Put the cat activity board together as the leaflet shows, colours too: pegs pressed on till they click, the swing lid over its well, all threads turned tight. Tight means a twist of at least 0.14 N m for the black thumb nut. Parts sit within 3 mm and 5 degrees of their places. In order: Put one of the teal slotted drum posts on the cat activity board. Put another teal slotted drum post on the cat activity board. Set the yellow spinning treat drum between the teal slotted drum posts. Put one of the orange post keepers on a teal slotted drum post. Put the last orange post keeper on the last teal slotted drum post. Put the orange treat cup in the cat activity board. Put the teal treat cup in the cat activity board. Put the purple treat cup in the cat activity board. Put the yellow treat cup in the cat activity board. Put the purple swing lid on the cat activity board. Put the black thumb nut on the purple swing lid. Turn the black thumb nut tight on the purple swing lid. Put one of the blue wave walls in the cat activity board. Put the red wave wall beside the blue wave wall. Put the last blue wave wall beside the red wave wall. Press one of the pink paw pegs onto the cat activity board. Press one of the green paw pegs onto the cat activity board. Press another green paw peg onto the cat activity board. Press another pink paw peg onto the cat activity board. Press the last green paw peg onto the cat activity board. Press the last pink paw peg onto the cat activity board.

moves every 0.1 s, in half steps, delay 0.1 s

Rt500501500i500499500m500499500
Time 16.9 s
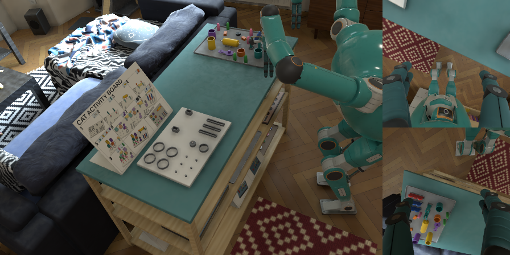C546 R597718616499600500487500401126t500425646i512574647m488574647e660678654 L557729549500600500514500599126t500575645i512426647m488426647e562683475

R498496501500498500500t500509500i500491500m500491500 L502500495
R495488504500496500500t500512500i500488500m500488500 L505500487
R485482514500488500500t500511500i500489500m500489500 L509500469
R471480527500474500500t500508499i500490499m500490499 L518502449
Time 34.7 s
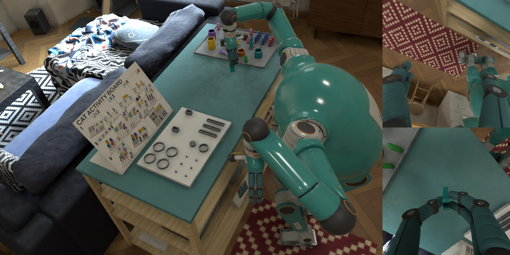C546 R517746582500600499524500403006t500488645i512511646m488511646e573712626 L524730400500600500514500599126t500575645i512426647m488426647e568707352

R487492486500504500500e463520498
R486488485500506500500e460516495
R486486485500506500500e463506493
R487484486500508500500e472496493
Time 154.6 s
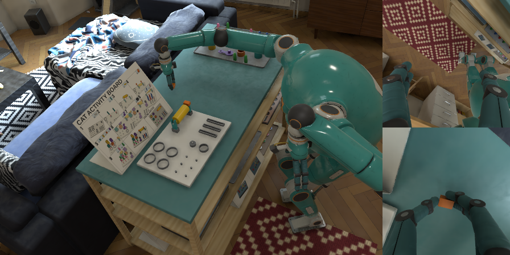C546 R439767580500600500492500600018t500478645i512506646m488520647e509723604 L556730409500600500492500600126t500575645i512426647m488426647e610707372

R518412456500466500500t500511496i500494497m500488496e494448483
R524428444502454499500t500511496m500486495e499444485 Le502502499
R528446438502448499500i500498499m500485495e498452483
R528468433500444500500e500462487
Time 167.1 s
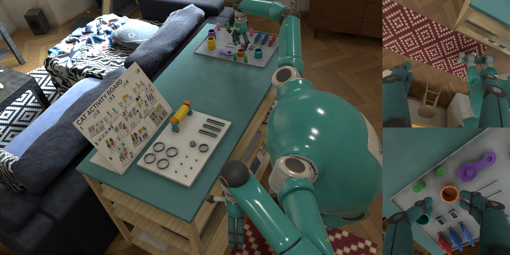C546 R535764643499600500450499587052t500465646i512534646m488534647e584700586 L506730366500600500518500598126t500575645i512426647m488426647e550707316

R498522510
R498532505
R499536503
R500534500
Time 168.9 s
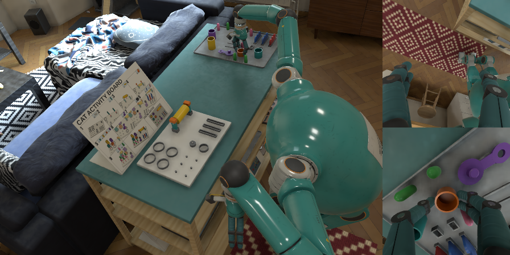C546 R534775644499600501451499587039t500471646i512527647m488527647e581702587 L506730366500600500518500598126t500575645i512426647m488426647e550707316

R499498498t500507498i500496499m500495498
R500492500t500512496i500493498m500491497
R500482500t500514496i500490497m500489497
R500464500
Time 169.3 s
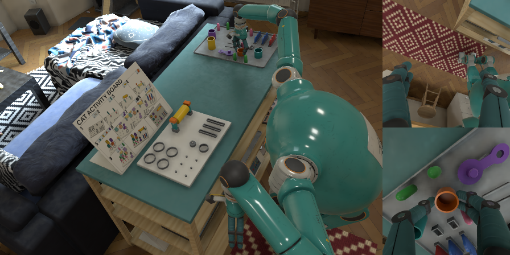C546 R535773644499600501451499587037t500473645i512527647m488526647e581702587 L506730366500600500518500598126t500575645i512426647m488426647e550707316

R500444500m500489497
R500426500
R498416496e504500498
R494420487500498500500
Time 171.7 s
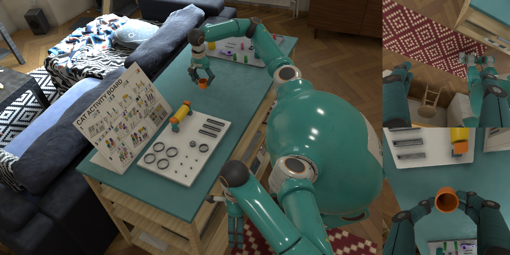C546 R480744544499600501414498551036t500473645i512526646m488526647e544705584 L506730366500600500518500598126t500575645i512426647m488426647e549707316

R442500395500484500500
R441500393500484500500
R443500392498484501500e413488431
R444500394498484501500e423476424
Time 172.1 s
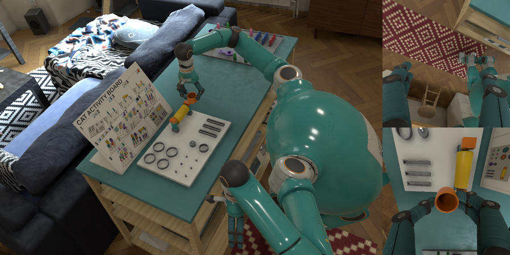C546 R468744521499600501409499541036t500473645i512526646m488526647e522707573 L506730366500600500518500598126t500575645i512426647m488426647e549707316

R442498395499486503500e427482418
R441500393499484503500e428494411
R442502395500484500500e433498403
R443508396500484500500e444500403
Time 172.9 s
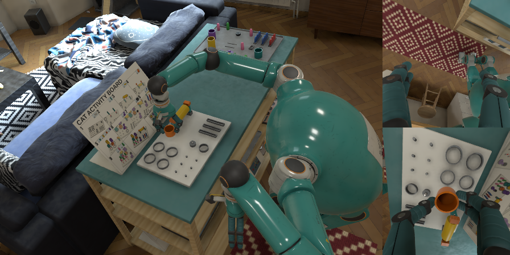C546 R445748478499600500402499520036t500473645i512526646m488526647e494705535 L506730366500600500518500598126t500575645i512426647m488426647e549707316

R489562483500498500500
R495566494
R499562498
R502544499
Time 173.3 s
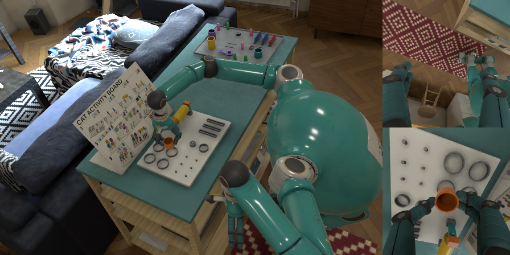C546 R442761475499600500402499519036t500473645i512526646m488526647e492711530 L506730366500600500518500598126t500575645i512426647m488426647e549707316

R500526500e501508506
R500512500 Le501496502
R500504500498500501500
hold
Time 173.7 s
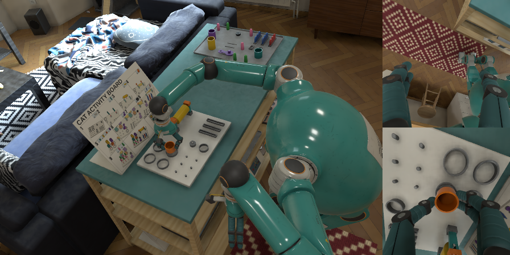C546 R442766474498600500402498519036t500473645i512526646m488526647e492714532 L506730366500600500518500598126t500575645i512426647m488426647e550707316

hold
hold
R500500500
R501504502
R503508501498500501500
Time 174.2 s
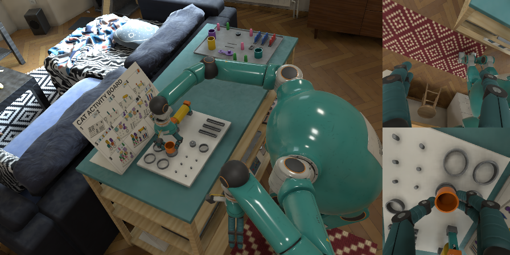C546 R443767475498600499402498519036t500473645i512526646m488526647e492714532 L506730366500600500518500598126t500575645i512426647m488426647e550707316

R502512499
R500512500497500499500
R500510500
R500510500
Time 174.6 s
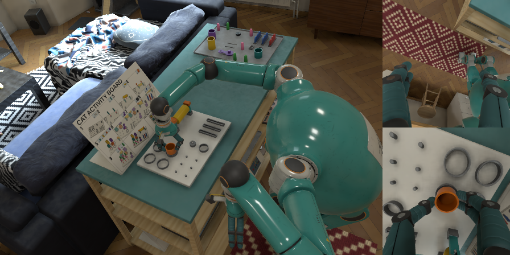C546 R443769475498600498402499519036t500473645i512526646m488526647e492715533 L506730366500600500518500598126t500575645i512426647m488426647e550707316

R500510500
R500510500
R500510500
R500510500
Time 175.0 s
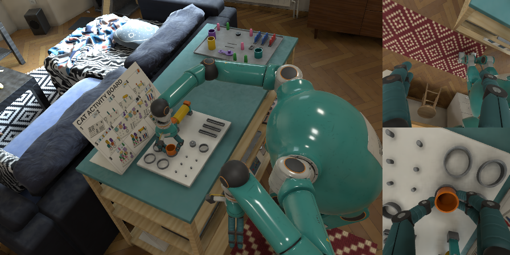C546 R443771475499600498402499519036t500473645i512526646m488526647e492717533 L506730366500600500518500598126t500575645i512426647m488426647e550707316

R500506500
hold
hold
R500500500
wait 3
R500502500t500508498i500494499m500494499
R500504500t500501500i500499500m500499500
Rt500499500i500501500m500501500
Rt500498500i500503500m500503500
Rt500497500i500504500m500504500
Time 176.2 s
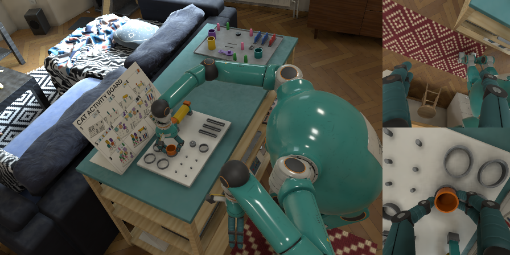C546 R443772475498600498402499519038t500471645i512527646m488526646e492717533 L506730366500600500518500598126t500575645i512426647m488426647e550707316

Rt500494500i500506500m500507500
R500492500
R500478500
R500458500
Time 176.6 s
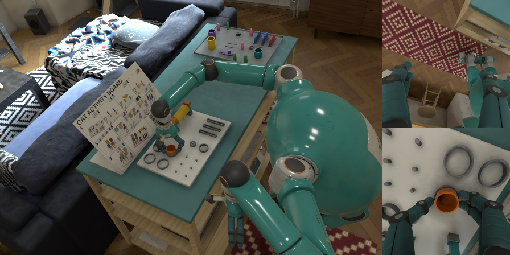C546 R443772475499600498402499519049t500466645i512532646m488532647e492717533 L506730366500600500518500598126t500575645i512426647m488426647e550707316

R500442500
R501430502
R503424505
R510434522
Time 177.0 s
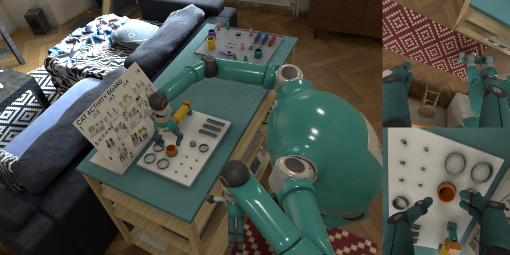C546 R443760475498600498402499519052t500465645i512533646m488534646e492712532 L506730366500600500518500598126t500575645i512426647m488426647e550707316

R520448541e517472536
R531462569e530478566
R542474591e543486588
R551488604
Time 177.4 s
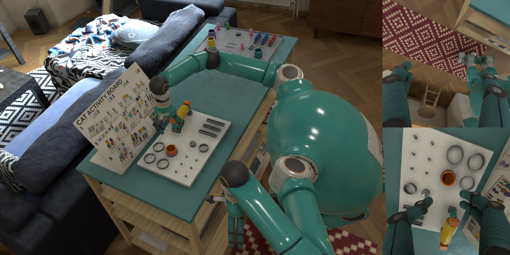C546 R447748483498600498402498519052t500465645i512533646m488534646e496706540 L506730366500600500518500598126t500575645i512426647m488426647e550707316

R556494611
R559498612
R560502611
R560502611e587498582
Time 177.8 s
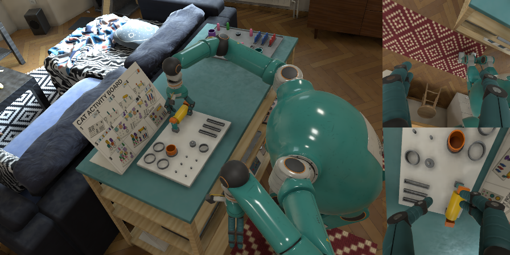C546 R459746507498600498402498519052t500465645i512533646m488534646e509706561 L506730366500600500518500598126t500575645i512426647m488426647e550707316

R562500610501500497500e591496574
R564500609e596496565
R566500608e603494557
R568500607
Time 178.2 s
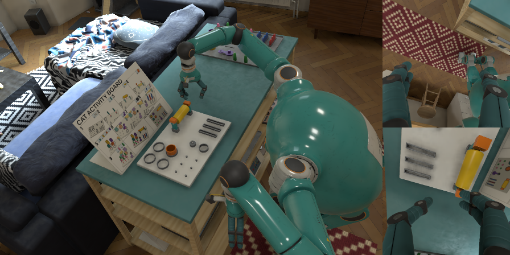C546 R472746531498600498402499519052t500465645i512533646m488534646e529706578 L506730366500600500518500598126t500575645i512426647m488426647e550707316

R568500605
R570500604
R570500604
R572500603501500497500
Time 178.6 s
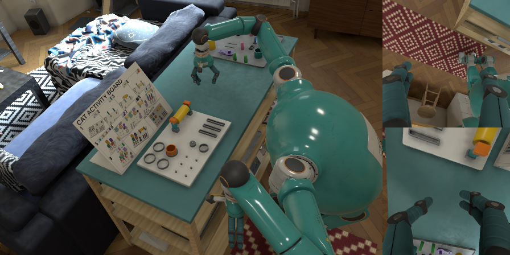C546 R487746554498600498402499519052t500465645i512533646m488534646e554704587 L506730366500600500518500598126t500575645i512426647m488426647e550707316

R574500602
R575500599502500499500
R577500598e591488487
R578500598e583490482
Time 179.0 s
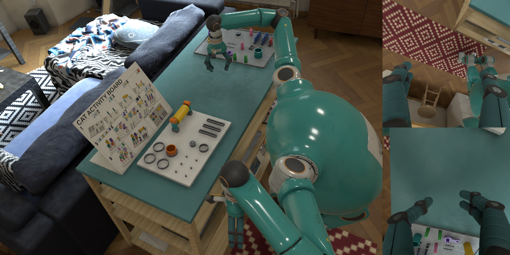C546 R505746579499600499402499518052t500465645i512533646m488534646e582700586 L506730366500600500518500598126t500575645i512426647m488426647e550707316

R578500598e574492479
R580500597e566494479
R582500596e555496480
R583500593e549498481
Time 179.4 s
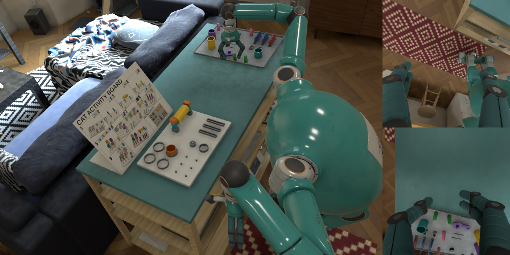C546 R520746597499600499402499519052t500465645i512533646m488534646e594699583 L506730366500600500518500598126t500575645i512426647m488426647e550707316

R585500592e539500483
R585500592
R586504590
R582510582
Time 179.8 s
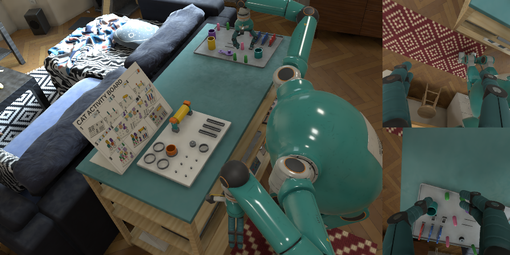C546 R539746618499600500402499518052t500465645i512533646m488534646e602698579 L506730366500600500518500598126t500575645i512426647m488426647e550707316

R572518572
R555528553
R535540536
R518552518
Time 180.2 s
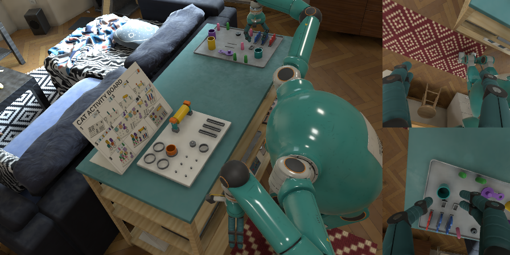C546 R556751634500600500402500518052t500465645i512533646m488534646e605699578 L506730366500600500518500598126t500575645i512426647m488426647e550707316

R505556506
R500544500e505512502
R499528498
R500514500
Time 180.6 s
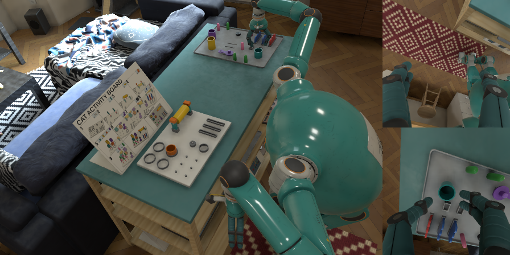C546 R557762635500600500402500518052t500465645i512533646m488534646e605701578 L506730366500600500518500598126t500575645i512426647m488426647e550707316

hold
hold
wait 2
R500508500
R501518502502500499500
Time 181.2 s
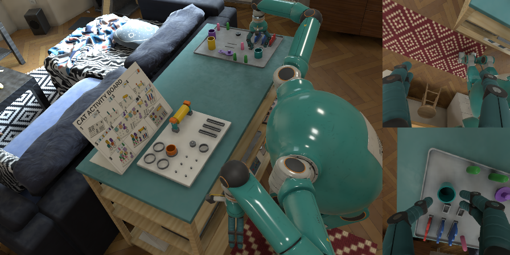C546 R557763636500600500402500518052t500465645i512533646m488534646e605701578 L506730366500600500518500598126t500575645i512426647m488426647e550707316

R501530502
R500536500
R500532500
R500522500
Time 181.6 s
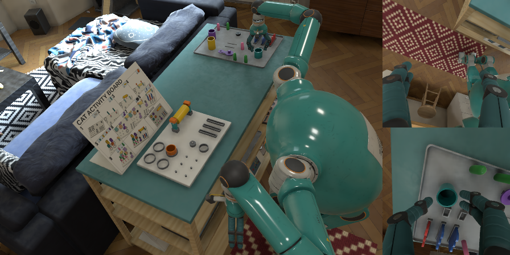C546 R557768636500600501402500518052t500465645i512533646m488534646e605702579 L506730366500600500518500598126t500575645i512426647m488426647e550707316

R500510500
R500504500
hold
hold
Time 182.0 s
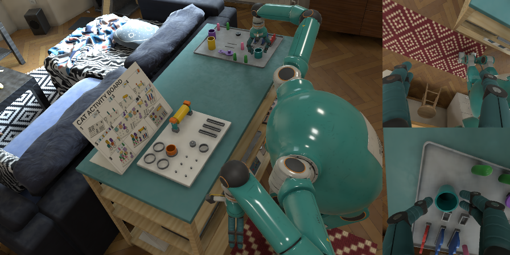C546 R557772636500600501402500518052t500465645i512533646m488534646e605702579 L506730366500600500518500598126t500575645i512426647m488426647e550707316

hold
Rt500505500i500495500m500495500
R501500497498500501500
Rt500505500m500495500
Rt500505500i500495500m500495500
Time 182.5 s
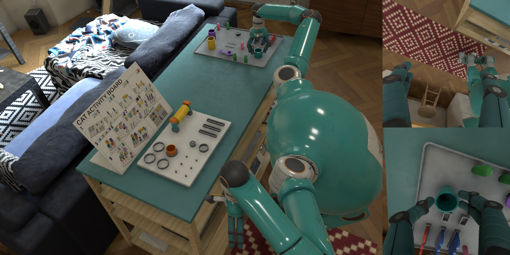C546 R557772636500600500402500518043t500469645i512529646m488530647e605702579 L506730366500600500518500598126t500575645i512426647m488426647e550707316

Rt500505500i500495500m500495500
Rt500505500m500495500
Rt500501500i500499500m500499500
Rt500506498i500496499m500496499
R501492502t500511497i500493498m500492498
R499480503502500499500t500514496i500490497m500490497
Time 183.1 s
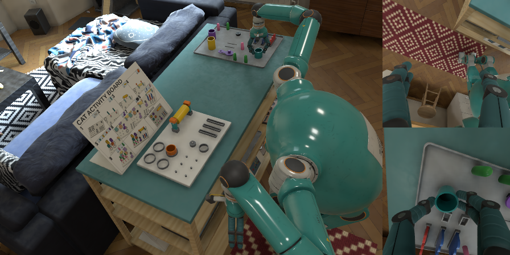C546 R557771636500600500402500518038t500472645i512527647m488527647e605702579 L506730366500600500518500598126t500575645i512426647m488426647e550707316

R498460501
R500444500t500513496i500489497m500489497
R502426499
R496414497i500490498e497494499
